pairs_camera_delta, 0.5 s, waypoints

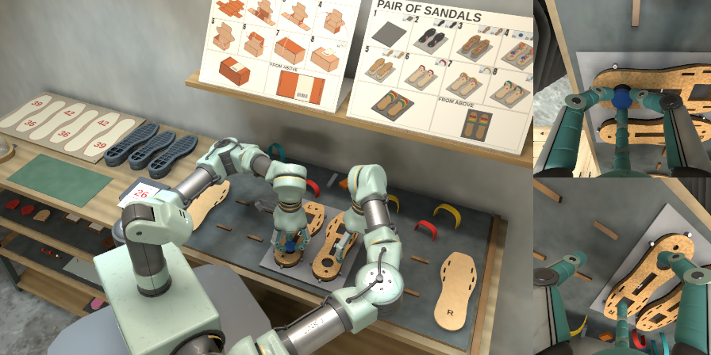R 244 187 1295, 2 75 66, -93 -23 30, 110, tips 0 -63 147, 55 31 147, -55 32 146. L 65 185 1335, 3 76 65, -8 -65 76, 26, tips 0 20 146, 18 -10 147, -19 -11 146. Base. Camera 1076, -2 -76 -65

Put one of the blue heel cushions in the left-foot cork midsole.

R: position x=+0 y=+0 z=+0 grip=+1 thumb thumb_x=+0 thumb_y=-1 thumb_z=+0 index index_x=+0 index_y=+0 index_z=+0 middle middle_x=+1 middle_y=+0 middle_z=+0 | L: position x=-1 y=+4 z=+6 rotation rx=-2.7 ry=+3.5 rz=-3.9 grip=-15 thumb thumb_x=+0 thumb_y=-5 thumb_z=-2 index index_x=-8 index_y=+4 index_z=-3 middle middle_x=+7 middle_y=+4 middle_z=-3 | base forward=+0 left=+0 turn_left=+0.0
